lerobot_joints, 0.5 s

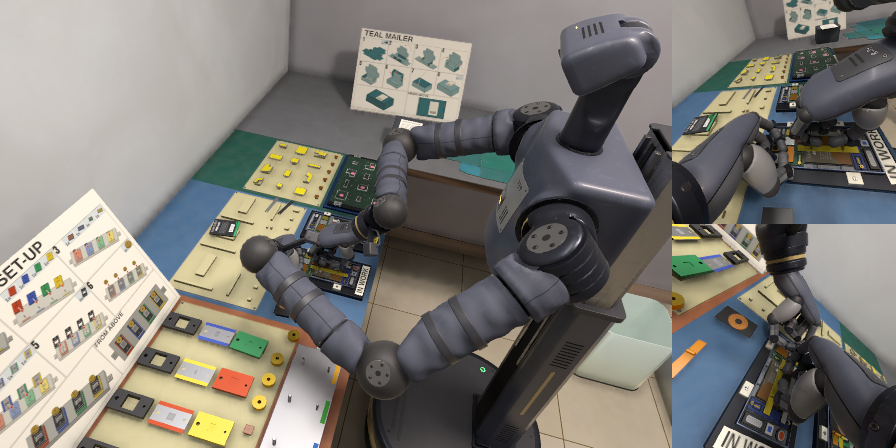R joints 65 10 -89 108 26 -98 92, 460 65 23, 5 0 -100, 100 2 5, 2, tips 17 34 107, 18 59 108, 7 44 74, -10 40 66, -22 39 60. L joints 44 27 -40 79 88 -81 -27, 520 81 15, -39 -23 -89, -41 91 -5, 0, tips 18 -39 105, 21 -52 107, 7 -44 62, -10 -44 55, -22 -43 50. Torso joints 642. Base. Camera 330 800 790, 13 -75 -65, -96 -25 10
{"right_j1.pos": 64.8, "right_j2.pos": 9.8, "right_j3.pos": -88.5, "right_j4.pos": 108.4, "right_j5.pos": 25.6, "right_j6.pos": -97.7, "right_j7.pos": 91.7, "right_grip.pos": 2, "right_thumb_x.pos": 17.4, "right_thumb_y.pos": 34.3, "right_thumb_z.pos": 106.9, "right_index_x.pos": 18.2, "right_index_y.pos": 58.6, "right_index_z.pos": 108.4, "right_middle_x.pos": 6.5, "right_middle_y.pos": 44.0, "right_middle_z.pos": 74.4, "right_ring_x.pos": -9.7, "right_ring_y.pos": 40.3, "right_ring_z.pos": 66.0, "right_little_x.pos": -21.7, "right_little_y.pos": 38.6, "right_little_z.pos": 59.7, "left_j1.pos": 44.1, "left_j2.pos": 26.6, "left_j3.pos": -39.8, "left_j4.pos": 78.7, "left_j5.pos": 87.9, "left_j6.pos": -81.1, "left_j7.pos": -27.4, "left_grip.pos": 0, "left_thumb_x.pos": 17.5, "left_thumb_y.pos": -38.8, "left_thumb_z.pos": 104.6, "left_index_x.pos": 20.6, "left_index_y.pos": -52.3, "left_index_z.pos": 107.0, "left_middle_x.pos": 6.7, "left_middle_y.pos": -44.2, "left_middle_z.pos": 61.7, "left_ring_x.pos": -10.1, "left_ring_y.pos": -43.6, "left_ring_z.pos": 55.3, "left_little_x.pos": -22.2, "left_little_y.pos": -42.6, "left_little_z.pos": 50.4, "t1.pos": 641.9, "forward.pos": 0.0, "left.pos": 0.0, "turn_left.pos": 0.0}

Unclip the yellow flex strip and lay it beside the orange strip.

{"right_j1.pos": 65.6, "right_j2.pos": 10.8, "right_j3.pos": -87.0, "right_j4.pos": 104.7, "right_j5.pos": 28.5, "right_j6.pos": -93.0, "right_j7.pos": 86.4, "right_grip.pos": 2, "right_thumb_x.pos": 17.5, "right_thumb_y.pos": 34.2, "right_thumb_z.pos": 106.8, "right_index_x.pos": 18.1, "right_index_y.pos": 58.9, "right_index_z.pos": 108.4, "right_middle_x.pos": 6.5, "right_middle_y.pos": 43.9, "right_middle_z.pos": 74.4, "right_ring_x.pos": -9.7, "right_ring_y.pos": 39.8, "right_ring_z.pos": 65.7, "right_little_x.pos": -21.5, "right_little_y.pos": 38.6, "right_little_z.pos": 59.7, "left_j1.pos": 39.0, "left_j2.pos": 30.3, "left_j3.pos": -37.8, "left_j4.pos": 87.7, "left_j5.pos": 81.9, "left_j6.pos": -72.5, "left_j7.pos": -13.7, "left_grip.pos": 0, "left_thumb_x.pos": 20.5, "left_thumb_y.pos": -55.6, "left_thumb_z.pos": 93.9, "left_index_x.pos": 23.6, "left_index_y.pos": -37.3, "left_index_z.pos": 95.9, "left_middle_x.pos": 6.7, "left_middle_y.pos": -44.1, "left_middle_z.pos": 63.1, "left_ring_x.pos": -10.0, "left_ring_y.pos": -42.8, "left_ring_z.pos": 55.8, "left_little_x.pos": -21.5, "left_little_y.pos": -41.7, "left_little_z.pos": 51.1, "t1.pos": 641.9, "forward.pos": 0.0, "left.pos": 0.0, "turn_left.pos": 0.0}
